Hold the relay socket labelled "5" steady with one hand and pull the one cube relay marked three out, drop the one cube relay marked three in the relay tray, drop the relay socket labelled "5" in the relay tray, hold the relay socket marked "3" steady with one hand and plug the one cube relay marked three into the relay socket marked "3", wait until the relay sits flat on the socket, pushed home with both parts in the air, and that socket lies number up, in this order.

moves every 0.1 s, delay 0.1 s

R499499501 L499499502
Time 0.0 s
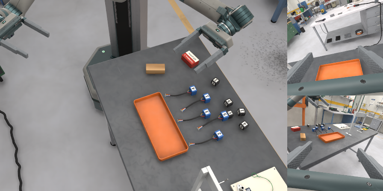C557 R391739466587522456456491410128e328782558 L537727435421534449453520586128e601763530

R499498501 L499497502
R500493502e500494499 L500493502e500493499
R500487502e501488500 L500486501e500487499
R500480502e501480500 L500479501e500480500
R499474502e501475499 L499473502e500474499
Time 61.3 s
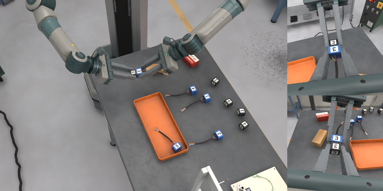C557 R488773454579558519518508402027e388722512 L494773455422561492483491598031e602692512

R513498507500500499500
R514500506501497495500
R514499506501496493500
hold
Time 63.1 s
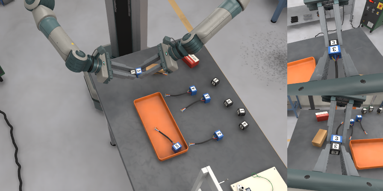C557 R488772454579557520519508402027e389722512 L493773455421561491482491598031e603692512

R496500501499500501500 L501500502
R495500500 L501500502500500499500
hold
hold
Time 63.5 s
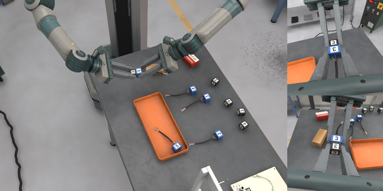C557 R488773454579557520519508402027e389722512 L493773455421561490482492598031e603692512

hold
hold
R498498501500500500540
R500498502500500500540 L501498502500500500500
R501498502500500500540 L500498501
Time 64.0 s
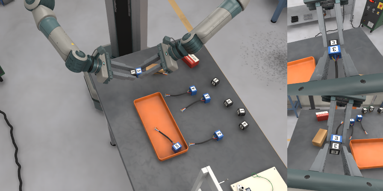C557 R488773454579557520519508402065e389722512 L494773456422561491482491598031e603691512

R502498502500500500525
hold
R499498501 L498498501
R493494500 L490499500
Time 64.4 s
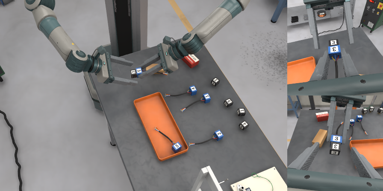C557 R488772454579557521519508402090e389721512 L494773455421561491482491598031e603692512

R485489498 L482501498
R474481496 L486510498497501501500
R466475494 L496521498494501501500
R461471493 L510531501493501501500
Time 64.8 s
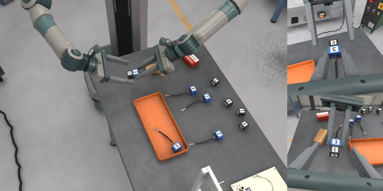C557 R481768452579557520519508402090e383719511 L490776454421560490483494598031e601698512

R461470493 L517537502493501501500
R468475494 L514539503
R475482496 L507538502
R486489498 L500533501499500500500
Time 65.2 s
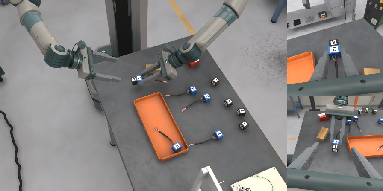C557 R470759450579557520519508402090e375715511 L494789455420558487484499599031e600708517

L497527501
L497517501
hold
hold
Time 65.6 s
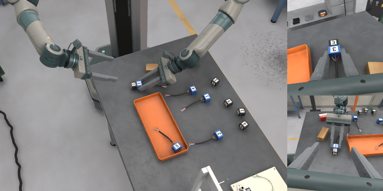C557 R468758449579557521519508402090e374714511 L493797455420558487484500599031e597715519

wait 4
L500500501
hold
hold
L500500501500500500517
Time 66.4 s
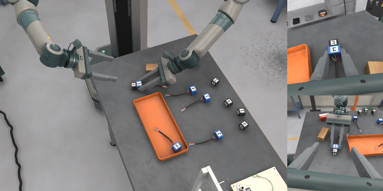C557 R468758449579557521519508402090e374714511 L493797455420558487484500599031e597715519

hold
hold
hold
hold
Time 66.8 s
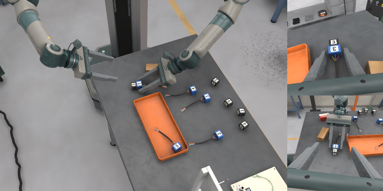C557 R468758449579557521519508402090e375714511 L493797454420558487484500599048e597716519

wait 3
L500497501
L502490501
L504480502
L509465503
L514454504
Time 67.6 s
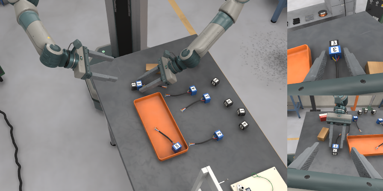C557 R468758449579557521519508402090e374714511 L494793455420558487484500599048e599710518

L520448504
L522449505e516435493
L519459505e511444493
L514470504e506462496
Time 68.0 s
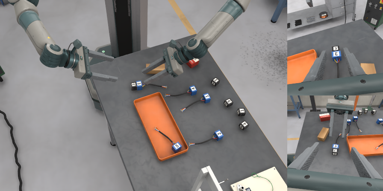C557 R468758449579557521519508402090e374714511 L501777456420559487483500599048e605689516

L509481503e504480501
L505488503
hold
hold
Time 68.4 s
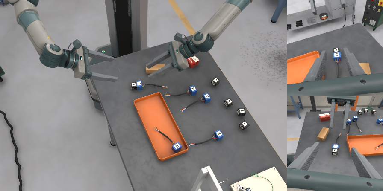C557 R468758449579557521519508402090e374714511 L504771456420559487484500599048e606683516

L500497502
L500498502
hold
hold
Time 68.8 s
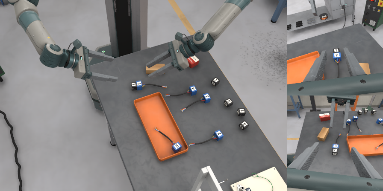C557 R468758449579557521519508402090e374714511 L504771456420558487484500599048e606683517

hold
hold
hold
hold
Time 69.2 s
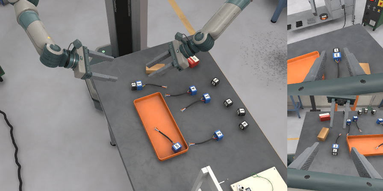C557 R468758449579557521519508402090e374714511 L504771456420558487484500599048e606683517

hold
hold
hold
hold
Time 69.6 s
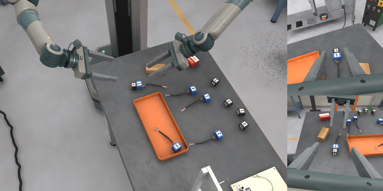C557 R468758449579557521519508402090e374714511 L504771456420558487484500599048e606683517

hold
hold
hold
hold
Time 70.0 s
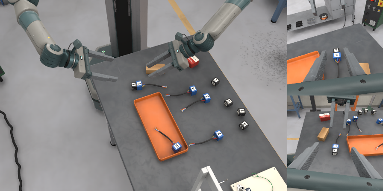C557 R468758449579557521519508402090e374714511 L504771456420558487484500599048e606683517

done
